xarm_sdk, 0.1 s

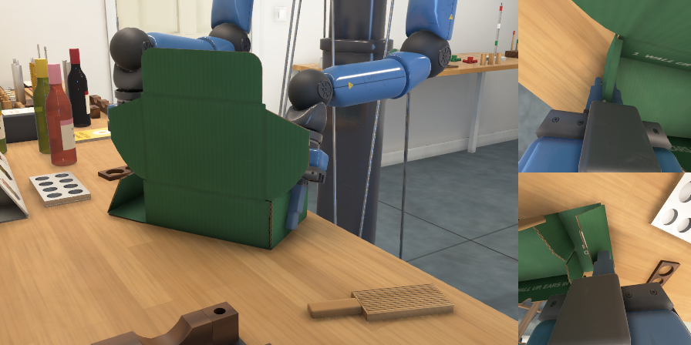R 468 -230 67, 1 0 -100, 2 -100 0, 0. L 479 80 26, 44 1 -90, 4 -100 1, 14. Base. Camera 1227 413 371, -85 -43 -30, -46 89 0
right.set_servo_cartesian([468.2, -230.2, 67.3, 179.8, -0.3, 1.3])
right.set_gripper_position(0)
left.set_servo_cartesian([479.1, 80.2, 26.0, 179.6, -25.9, 2.2])
left.set_gripper_position(122)
base.move(0.0, 0.0, 0.0)

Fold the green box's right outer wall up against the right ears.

right.set_servo_cartesian([469.9, -247.6, 45.8, 180.0, -0.3, 1.3])
left.set_servo_cartesian([479.3, 80.1, 23.0, 179.6, -26.4, 2.2])
left.set_gripper_position(87)
